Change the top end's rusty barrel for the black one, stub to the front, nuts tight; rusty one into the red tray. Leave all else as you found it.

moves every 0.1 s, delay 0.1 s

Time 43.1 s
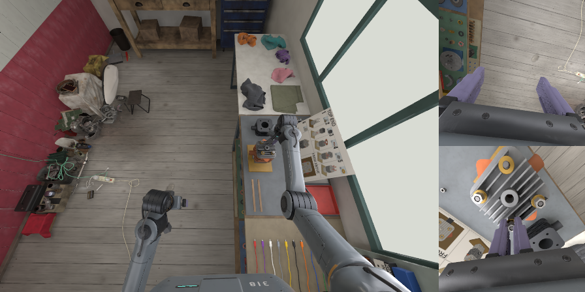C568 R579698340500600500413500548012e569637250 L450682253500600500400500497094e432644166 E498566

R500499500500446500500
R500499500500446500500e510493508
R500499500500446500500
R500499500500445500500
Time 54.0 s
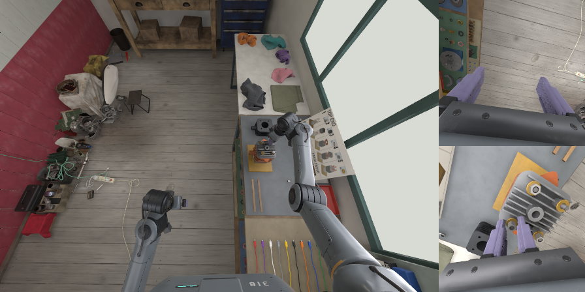C568 R579697340500600500415500447022e575633255 L450682253500600500400500497094e432644166 E498566

R500500500500554499500
R499500500500553499500
R500500500501554499500
R500500500501554499500
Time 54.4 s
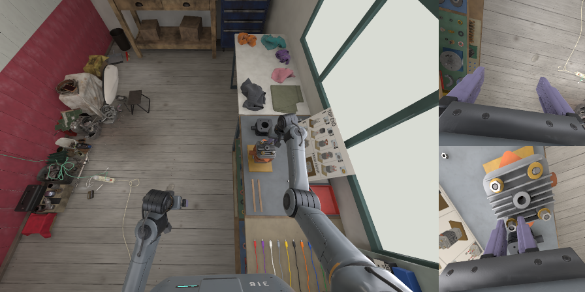C568 R579697340500600500403500526022e571636251 L450682253500600500400500497094e432644166 E498566

R500501500500554500500
R500500501500554500500
R500499501500554500500
R500499500500554500500
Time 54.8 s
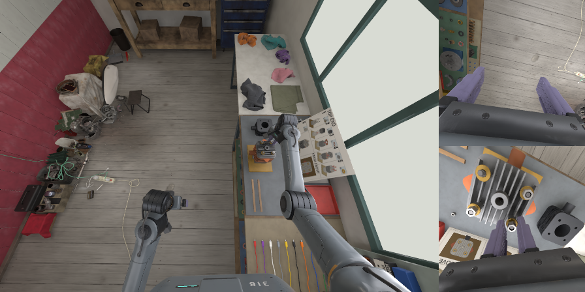C568 R579698340500600500454500589022e568637250 L450682253500600500400500497094e432644166 E498566

R500500500500554499500
R500500500500554499500
R500500500500554500500
R500500500500554500500
